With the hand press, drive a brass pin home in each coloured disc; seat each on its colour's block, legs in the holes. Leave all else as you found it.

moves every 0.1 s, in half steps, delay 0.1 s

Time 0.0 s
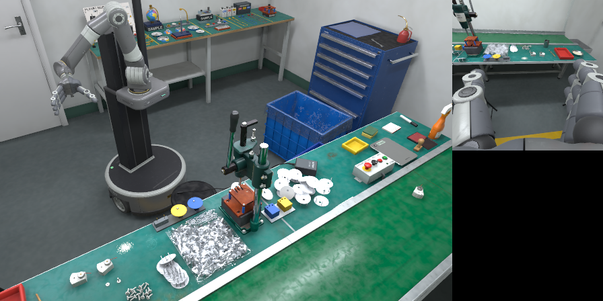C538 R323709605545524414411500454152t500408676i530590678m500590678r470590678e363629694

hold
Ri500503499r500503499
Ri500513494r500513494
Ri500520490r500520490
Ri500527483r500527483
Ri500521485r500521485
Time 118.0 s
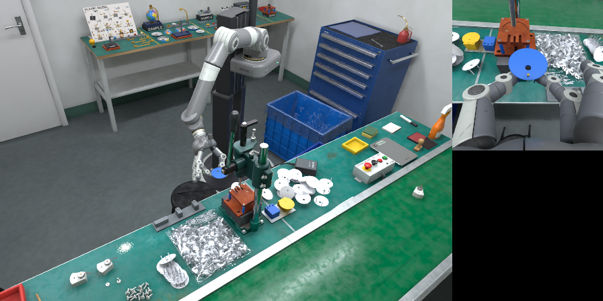C538 R498756537544556430416498447028t500472676i530600674m500524678r470600674e505638633

R567522459496496499500
R562520463498496499500
R552516464498498499500
R538512468498498499500
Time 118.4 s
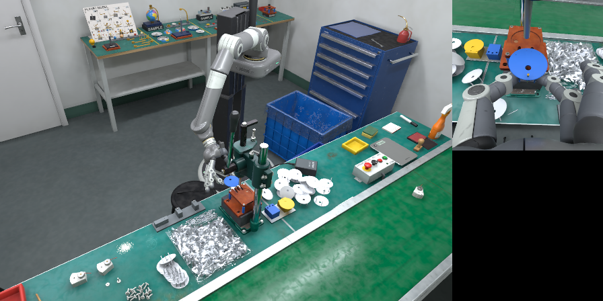C538 R511760528546554429417498444028t500472676i530600674m500524678r470600674e510645629

R529508472
R517506478
R510506485
R507506494
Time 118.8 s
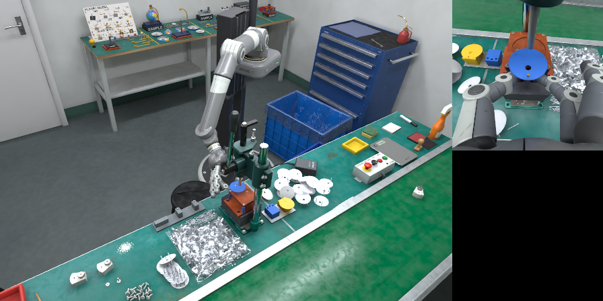C538 R516762523547553430418498443028t500472676i530600674m500524678r470600674e512649627

R503504497t500503499m500494498
R502502499t500501500m500498499
Rt500499500m500501500
Rt500497500m500501500
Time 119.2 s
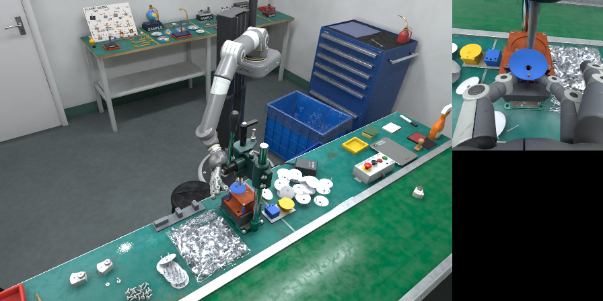C538 R516763523547553430418498443030t500473675i530600674m500526678r470600674e512649627

Rt500495501m500502500
Rt500494501m500503500
Rt500491501i500512493m500507500r500512493
Rt500489501i500518489m500505500r500516490
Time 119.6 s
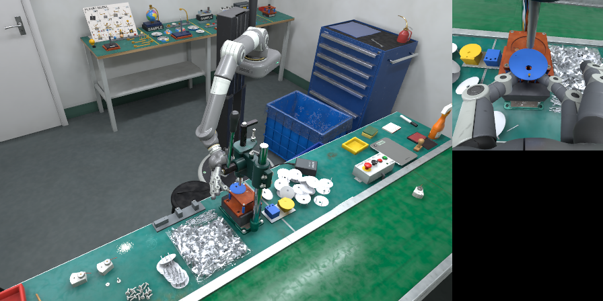C538 R516763523547553429417498444035t500471675i530603672m500530679r470603673e512649627

Rt500488501i500518488r500516489
Rt500488501i500512491r500513490
Rt500488501i500507494m500501499r500509493
Ri500505496r500506495
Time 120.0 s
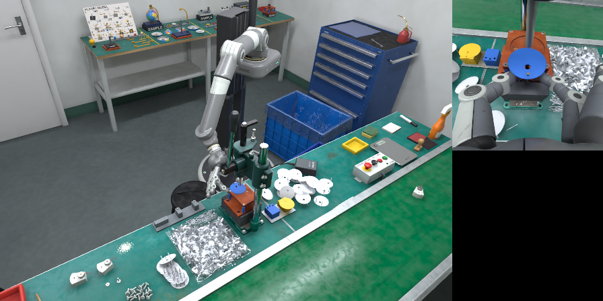C538 R515763523547553429417498444042t500467675i530622660m500532678r470621660e512649627

Rt500488502r500503497
hold
Rt500488502
hold
R506500507t500487503r500501500
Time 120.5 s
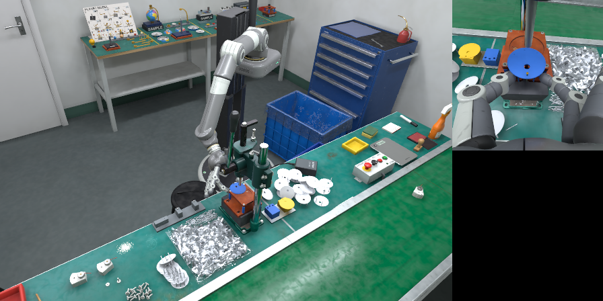C538 R515763523546553429417498444044t500466675i530625657m500533678r470624657e512649627

R502498514500500500500
R496494520500504500500
R486490523500512500500t500503500
R485484519502520501500t500509499
